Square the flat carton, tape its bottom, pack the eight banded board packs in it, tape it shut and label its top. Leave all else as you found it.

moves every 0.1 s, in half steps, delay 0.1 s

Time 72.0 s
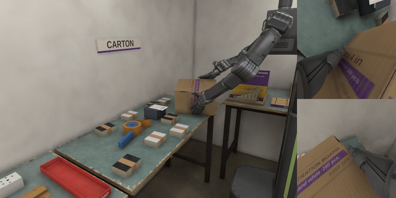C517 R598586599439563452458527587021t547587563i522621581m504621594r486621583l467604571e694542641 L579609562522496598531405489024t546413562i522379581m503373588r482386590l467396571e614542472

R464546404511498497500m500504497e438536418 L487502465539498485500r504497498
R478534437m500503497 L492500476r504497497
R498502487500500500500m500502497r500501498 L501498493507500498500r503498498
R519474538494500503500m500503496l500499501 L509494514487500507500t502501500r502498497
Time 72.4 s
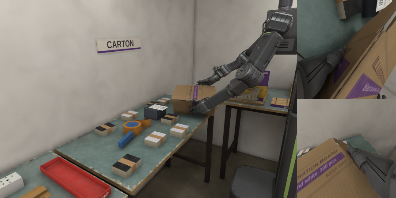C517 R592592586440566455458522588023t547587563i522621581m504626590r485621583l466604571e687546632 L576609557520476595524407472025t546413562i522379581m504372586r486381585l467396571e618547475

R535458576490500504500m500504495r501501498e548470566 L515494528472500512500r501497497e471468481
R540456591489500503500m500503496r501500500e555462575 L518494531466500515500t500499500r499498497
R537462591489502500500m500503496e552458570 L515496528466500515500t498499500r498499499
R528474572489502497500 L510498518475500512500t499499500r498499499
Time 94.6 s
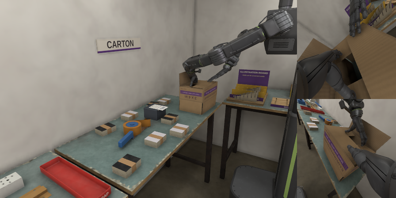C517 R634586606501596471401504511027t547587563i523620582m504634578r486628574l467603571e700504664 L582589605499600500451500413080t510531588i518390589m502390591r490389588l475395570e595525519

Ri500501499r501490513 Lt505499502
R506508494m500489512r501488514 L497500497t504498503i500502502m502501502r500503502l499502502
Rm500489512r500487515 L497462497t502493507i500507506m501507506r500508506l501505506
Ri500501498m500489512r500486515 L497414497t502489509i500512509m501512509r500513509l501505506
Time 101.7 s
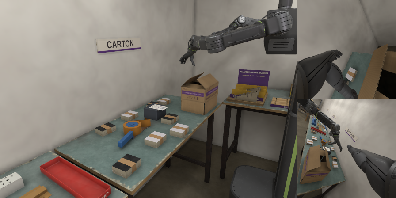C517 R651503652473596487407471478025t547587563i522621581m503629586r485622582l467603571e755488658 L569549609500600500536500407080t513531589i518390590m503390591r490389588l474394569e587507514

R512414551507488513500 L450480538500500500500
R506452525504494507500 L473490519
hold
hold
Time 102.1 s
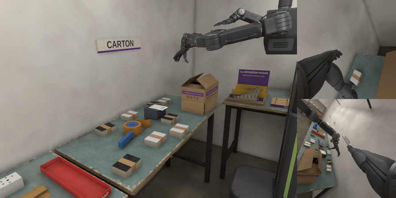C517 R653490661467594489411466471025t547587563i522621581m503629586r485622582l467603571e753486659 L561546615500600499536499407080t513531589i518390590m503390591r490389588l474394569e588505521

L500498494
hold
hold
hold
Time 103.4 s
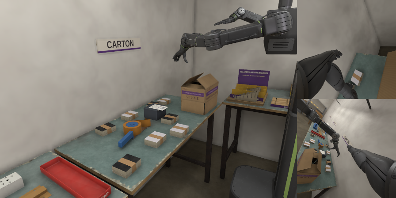C517 R651490661467594489411465470025t547587563i522621581m503629586r485622582l467603571e748486659 L559546613500600499537500407080t513531589i518390590m503390591r490389588l474394569e586505518

B525530532
L487504490 B531537540
B535543545
B538547550
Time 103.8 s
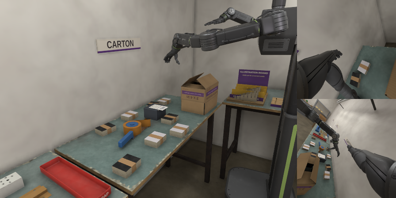C517 R620490648469594485414466461025t547587563i522621581m503629586r485622582l467603571e714485657 L534546592500600500547500412080t513531589i518390590m503390591r490389588l474394569e570505498

B540550553
B541551554
B541550553
B539548552
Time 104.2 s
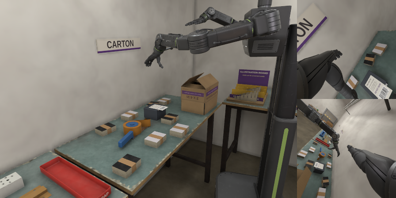C517 R577490623471594481422466448025t547587563i522621581m503629586r485622582l467603571e669486647 L501546554500600500560500420080t513531589i518390590m503390591r490389588l474394569e551505466

B536544548
B532539542
B527532534
B521525526
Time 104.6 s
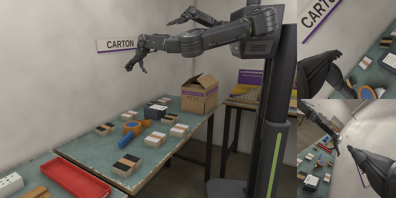C517 R543490596475594477430466438025t547587563i522621581m503629586r485622582l467603571e635486634 L477546517500600500571500429080t513531589i518390590m503390591r490389588l474394569e541505440

B514516518
B506507508
hold
hold
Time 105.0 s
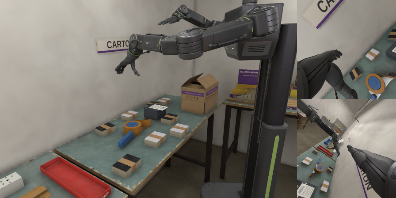C517 R534489586476594476432466435025t547587563i522621581m503629586r485622582l467603571e626486630 L471546504500600500574500432080t513531589i518390590m503390591r490389588l474394569e538505433

hold
hold
hold
hold
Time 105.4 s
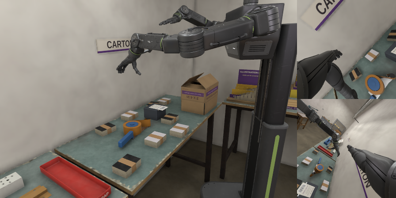C517 R535490588475594476433465435025t547587563i522621581m503629586r485622582l467603571e626486630 L472546506500600500574500432080t513531589i518390590m503390591r490389588l474394569e538505433

hold
hold
R506498500
R503502497 L503502497
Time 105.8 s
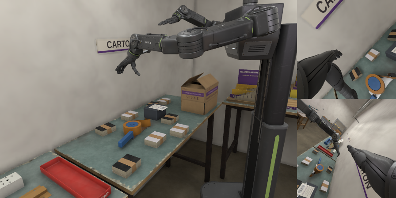C517 R534490588475594476432466435025t547587563i522621581m503629586r485622582l467603571e626486630 L472546505500600500574500432080t513531589i518390590m503390591r490389588l474394569e538505433

R501510496e494510500 L501512496e499512504
R500522494e497522500 L501524496e499524504
R501534496e497536500 L501536496e499538504
R503546497e497544500 L501544499e499548504
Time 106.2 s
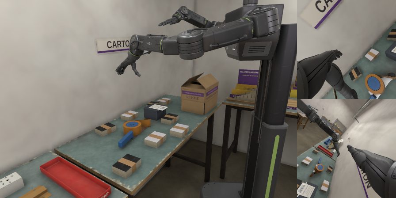C517 R534492587475594476432466435025t547587563i522621581m503629586r485622582l467603571e626489630 L472549505500600500574500432080t513531589i518390590m503390591r490389588l474394569e538508433

R504556499e500552500 L503556500e500556506
R504564499e500556500 L504564499e501560504
R503562497e500554500 L503560497e500558503
R501556496e497552500 L503556497e500556503
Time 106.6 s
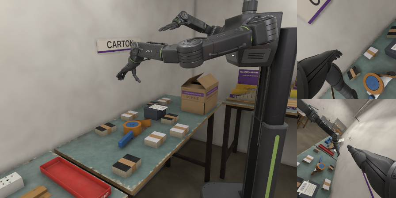C517 R535502588475594476432466435025t547587563i522621581m503629586r485622582l467603571e626498630 L472558506500600500574500432080t513531589i518390590m503390591r490389588l474394569e539518433

R501552496e497552500 L503552497e500554503
R501548496e494552500 L503550497e499554504
R503550497e496554501 L503552497e499554504
R503554497e497554500 L503554497e499556504
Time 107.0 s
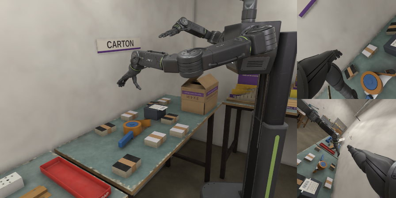C517 R534511587475594476432466435025t547587563i522621581m503629586r485622582l467603571e626507630 L472567505500600500574500432080t513531589i518390590m503390591r490389588l474394569e539527433

R503552497e497554500 L503552497e500554503
R503554497e497554500 L503554497e499556504
R503554497e497554500 L503554497e499556504
R503552497e497552500 L501554499e499556504
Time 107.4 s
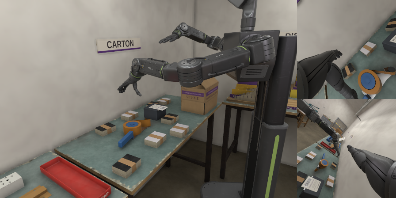C517 R534520588475594476432466435025t547587563i522621581m503629586r485622582l467603571e626516630 L472576505500600500574500432080t513531589i518390590m503390591r490389588l474394569e539536433

R503554497e497552500 L501554499e499554504
R503550497e497552500 L501550499e499552504
R503552497e497552500 L503550497e500554503
R503550497e497552500 L503550497e500554503
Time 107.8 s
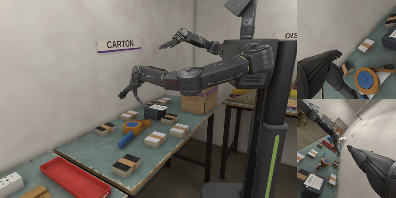C517 R534529588475594476432466435025t547587563i522621581m503629586r485622582l467603571e626525630 L472585506500600500574500432080t513531589i518390590m503390591r490389588l474394569e539544433

R503552497e497552500 L503552497e500554503
R503550497e497552500 L503550497e500552503
R501552499e497552500 L503552497e500552503
R501550499e497550500 L501550499e500552503
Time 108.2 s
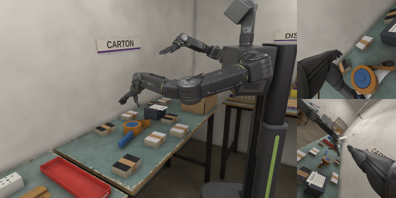C517 R535538587475594476432466435025t547587563i522621581m503629586r485622582l467603571e626534630 L472594505500600500574500432080t513531589i518390590m503390591r490389588l474394569e539553433

R503550497e497550500 L501550499e499552504
R501546496e494548500 L501546499e499550504
R501538496e492548500 L503540497e499548501
R503528497e492538500 L503528497e499538501
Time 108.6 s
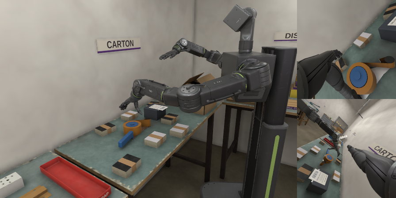C517 R534546587475594476432466435025t547587563i522621581m503629586r485622582l467603571e626542630 L472602505500600500574500432080t513531589i518390590m503390591r490389588l474394569e539561433

R503516497 L503516497
hold
hold
hold
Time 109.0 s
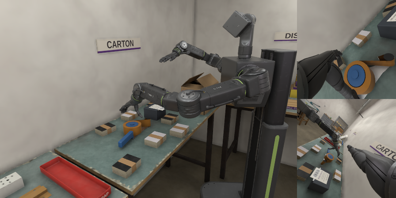C517 R534549587475594476433466435025t547587563i522621581m503629586r485622582l467603571e626545630 L472605505500600500574500432080t513531589i518390590m503390591r490389588l474394569e538564433

L497524497
L494546497
L493564496
L496566496
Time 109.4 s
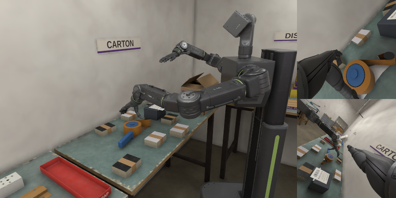C517 R534549587475594476432465435025t547587563i522621581m503629586r485622582l467603571e626545630 L471609505500600500574500432080t513531589i518390590m503390591r490389588l474394569e539567434

L497548497
hold
hold
hold
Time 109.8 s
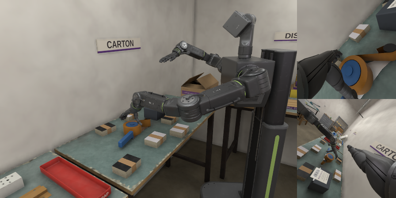C517 R534549587475594476432466435025t547587563i522621581m503629586r485622582l467603571e626545630 L471617505500600500574500432080t513531589i518390590m503390591r490389588l474394569e539570435

hold
L504520501500502500500t500498503i500502502m500503502r500503502l501502503
L507538507t500492507i500508507m500509507r500509507l502506507
L507536507t500489509i500512509m500512509r500512509l502509510
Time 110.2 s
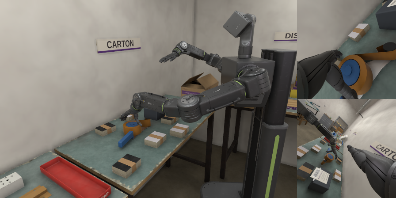C517 R534549587475594476432466435025t547587563i522621581m503629586r485622582l467603571e626545630 L471620505500600500573499432080t513529591i518392592m503393594r490392590l475397572e540571436

L506522506501502501500t500490507i500513509m500512508r500512508l502510510
Li500513508m500512507r500512508l501510509
Lt501497502i500504501m500500499r500504503l500504503
Lt501500499i500503500
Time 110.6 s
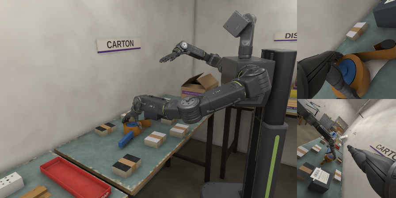C517 R535549587475594476433465435025t547587563i522621581m503629586r485622582l467603571e626545630 L471622507499600500573501431080t513524596i517400599m503402601r489405600l477408583e540572437

Lt500500499r500499499
Lt499496502i500505503m500505502r500502501l500502501
Lt500495503m500505503r500501500l500504503
hold
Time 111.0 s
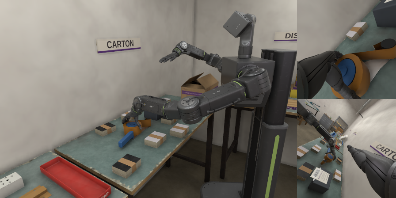C517 R535549587475594476432466435025t547587563i522621581m503629586r485622582l467603571e626545630 L471622507499600500573501431080t512522597i517401598m503402600r489405599l476409583e540573437

Li500506503r500502501
L506502497499502499500i500507503m500504501r500502501
R501498499 L507502498499506499500t499498501i500508504
L513502501499510499500t499497501i500508504m500505502r501503501
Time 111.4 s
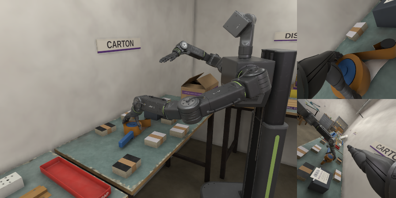C517 R534549587475594476432466435025t547587563i522621581m503629586r485622582l467603571e626545630 L471622506499600500572501430080t513520598i517401598m503402600r489405600l476411585e540573437

L517502505499516499500
L523502508499524499500t499496501i501510504r501504501
L528502511499530499500
L533502512499536499500t498495502i501511505m500506502
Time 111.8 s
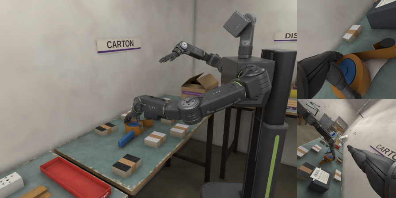C517 R535549587475594476433466435025t547587563i522621581m503629586r485622582l467603571e626545630 L474622508499600500564501423080t513518599i517401599m503402601r489406600l476411585e540573436

L534502514499540499500
L538502515499544499500t498493503i501512505m500507502
L541504515499548499500
L541504515499550499500t499490504i501513505r501504501e499498510
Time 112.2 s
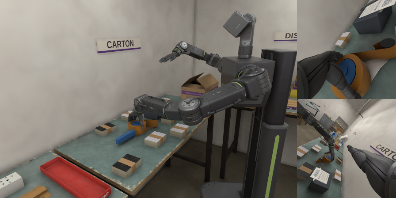C517 R535549587475594476432465435025t547587563i522621581m503629586r485622582l467603571e626545630 L479622510499600500544501410080t512519599i517402599m503403601r489406600l476411585e541574436

L543504513499552499500e497500514
L541504512499552499500t499487504
L540504511499552499500t499485505i500513505m501507501
L537504511499550499500
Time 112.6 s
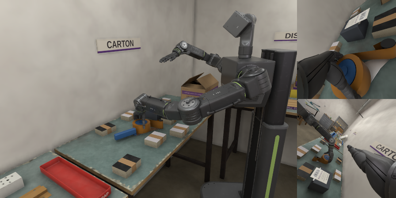C517 R535549587475594476432466435025t547587563i522621581m503629586r485622582l467603571e626545630 L485622513500600501517501401080t512519599i517402599m503403601r489406600l476411585e540574438

L536504509499546499500t500484505i500514505m500508501r501505502
L533504509499542499500
L528504505497538500500t500482506i500516505m500509502
L524504504497532500500t499481506r501506502
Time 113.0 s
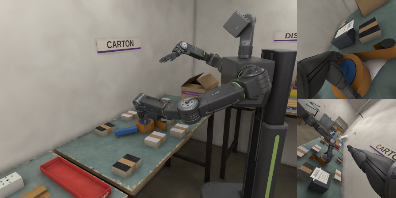C517 R535549588475594476432466435025t547587563i522621581m503629586r485622582l467603571e626545630 L490622515500600501493501400080t512519599i517403599m503403601r489407600l476411585e540575441

L520504502499528501500t499479506r501507502
L516504501499520501500
L513504501499514499500t499476507i501516506m501509502
hold
